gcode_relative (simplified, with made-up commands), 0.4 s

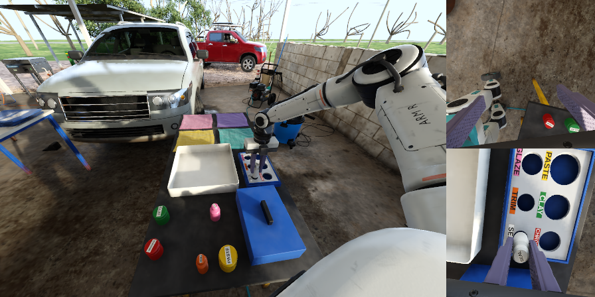R 503 -410 80, 0 0 -100, -38 -92 0, 27. L 320 320 338, 0 0 -100, 100 0 0, 128. Base. Head -29 37. Camera 146 -42 575, 70 -38 -61, -48 -88 0

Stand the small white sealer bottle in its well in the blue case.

T1 G91 G1 X-0.2 Y-0.1 Z-9.5 A0.0 B0.0 C0.0 S21.3
